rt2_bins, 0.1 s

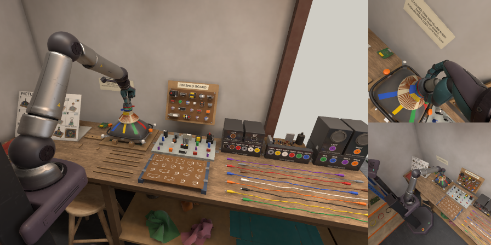R 691 6 249, 2 0 -100, 97 22 2, 40, tips 6 14 123, 24 68 124, 6 71 123, -10 43 56, -22 42 50. Base. Camera -336 -544 708, 87 16 -46, 20 -98 3

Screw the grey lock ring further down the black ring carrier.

0 128 128 127 128 127 123 188 128 128 128 128 128 128 128 128 128 128 128 128 128 128 128 128 128 128
